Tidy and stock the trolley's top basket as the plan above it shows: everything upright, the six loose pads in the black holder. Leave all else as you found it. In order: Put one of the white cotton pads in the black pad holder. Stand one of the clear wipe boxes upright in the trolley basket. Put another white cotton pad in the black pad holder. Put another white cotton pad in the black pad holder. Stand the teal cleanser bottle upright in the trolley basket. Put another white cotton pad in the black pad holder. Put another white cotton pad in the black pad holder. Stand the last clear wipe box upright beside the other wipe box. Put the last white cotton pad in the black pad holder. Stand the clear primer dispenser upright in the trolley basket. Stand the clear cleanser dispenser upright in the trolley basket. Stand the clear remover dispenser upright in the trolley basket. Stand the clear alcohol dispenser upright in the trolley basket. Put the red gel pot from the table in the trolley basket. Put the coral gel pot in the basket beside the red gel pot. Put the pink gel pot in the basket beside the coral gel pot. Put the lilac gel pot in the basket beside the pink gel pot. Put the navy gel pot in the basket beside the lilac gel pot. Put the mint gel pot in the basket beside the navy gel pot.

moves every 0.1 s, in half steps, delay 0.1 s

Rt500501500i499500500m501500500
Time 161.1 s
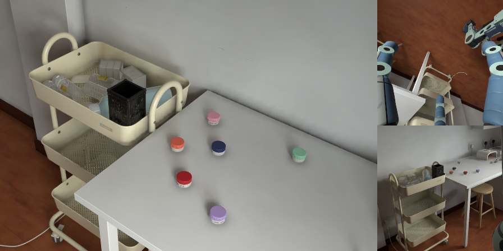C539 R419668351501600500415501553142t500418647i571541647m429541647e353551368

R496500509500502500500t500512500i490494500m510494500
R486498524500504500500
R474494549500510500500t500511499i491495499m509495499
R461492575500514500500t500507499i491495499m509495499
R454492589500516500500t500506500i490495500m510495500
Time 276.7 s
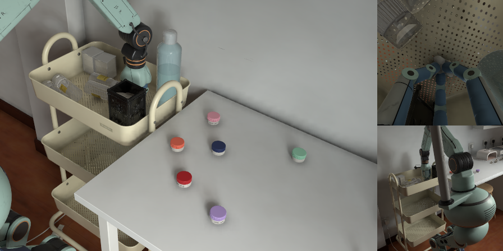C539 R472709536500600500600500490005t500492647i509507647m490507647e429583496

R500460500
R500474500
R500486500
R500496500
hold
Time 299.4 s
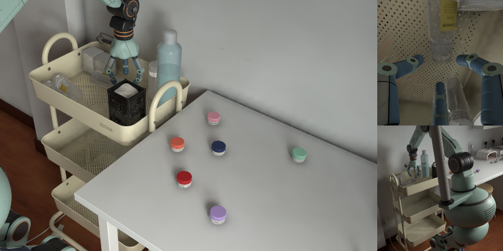C539 R461701559500600500582500557062t500461647i534520647m466519647e421584504

R500536500
R500524500
R500514500
hold
hold
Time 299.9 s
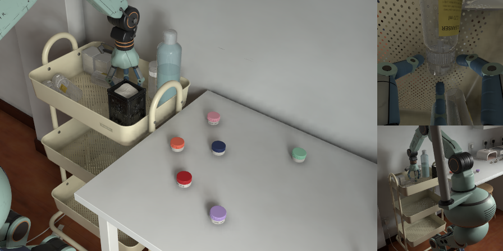C539 R461709560500600500582500557062t500461647i534520647m466519647e422589507

Rt500506500i495497500m505498500
Ri491495500
Rt500506500i496497500m505497500
Rt500506500i496497500m505497500
Rt500501500i500499500m504497500
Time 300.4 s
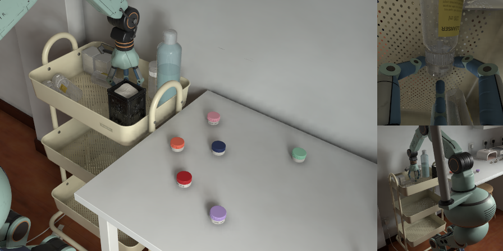C539 R461709560500600500582500557050t500467647i528516647m471517647e422589507

Rt500503499i495497499m503498499
hold
Rt500505499i493496499m503499499
Rt500505499i495496499
hold
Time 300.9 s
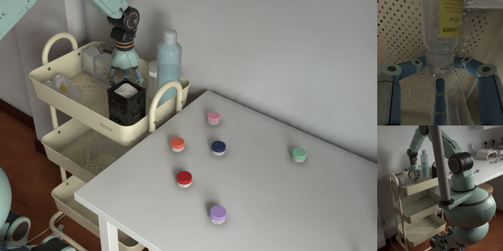C539 R461709560500600500582500557045t500469647i526517647m475514646e422589507

hold
R500494500
R500484500t500503499i497496498m499500500
R498470499
R497458501i498496499
R493450505m499501500
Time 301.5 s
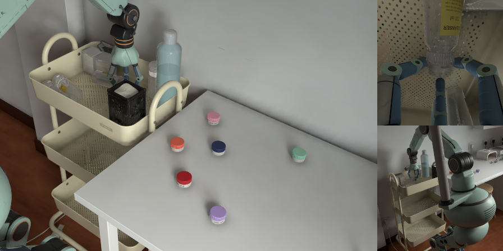C539 R461705560500600500582500557044t500469647i526517647m476514646e421587506

R488446505t500503499
R486442506
R486440506m499500500
R485440508
R485444508
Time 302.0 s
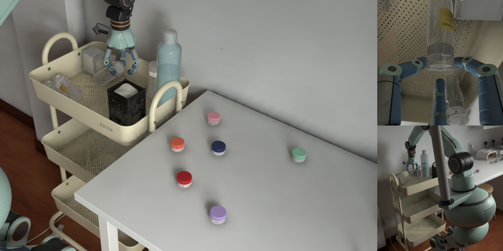C539 R458690561500600500582500557045t500469647i527517647m475515646e417579502

R488458505
R492472503t500502499
R497486501
hold
Rt500502500
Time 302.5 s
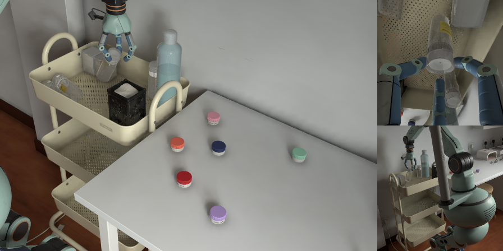C539 R455680562500600500582500557046t500469647i527517647m475515646e414574499

hold
Rt500503500
R507500499501494498500t500505499i494494498m503498500
R516500499502486496500t500506498m504498499
R532500502504470491500
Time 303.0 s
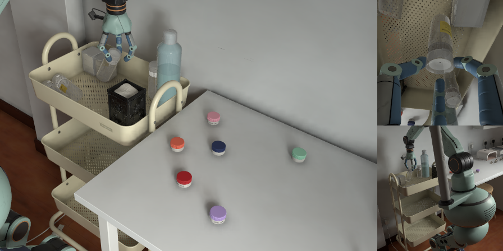C539 R456680562501600500581499558045t500469647i526516647m475514646e414574499

R550498507507454486500
R554496517507444481500i495493498
R544496533506440478500
R520496545504442478500
R493496550502442477500
